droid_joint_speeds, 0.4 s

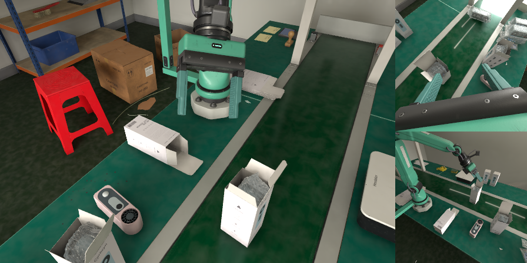R joints -27 -7 112 34 -22, 416 213 1080, 58 30 -76, 67 -70 24, 86. Camera 744 396 1363, -63 -40 -66, -53 85 0

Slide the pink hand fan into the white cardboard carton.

[0.28, 0.53, -0.24, 0.24, -0.71, 0.22]
